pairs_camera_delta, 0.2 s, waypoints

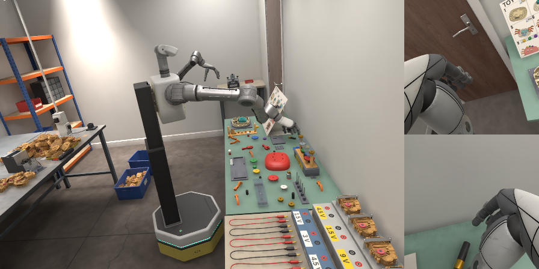R 616 -13 1768, 41 68 60, 71 17 -68, 53, tips 11 4 134, 16 98 135, 7 47 80, -11 43 71. L 84 -485 2240, 14 91 38, -95 23 -20, 104, tips 9 10 133, 25 -112 135, 7 -113 135, -11 -113 131. Base. Camera 807, -15 -91 -38

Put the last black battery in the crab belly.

R: position x=+0 y=-1 z=+1 rotation rx=+0.0 ry=-0.1 rz=-0.1 thumb thumb_x=+0 thumb_y=+0 thumb_z=+0 index index_x=+0 index_y=+0 index_z=+0 middle middle_x=+0 middle_y=+0 middle_z=-1 ring ring_x=+0 ring_y=+0 ring_z=+0 | L: position x=+0 y=+0 z=+0 | base forward=+0 left=+0 turn_left=+0.0
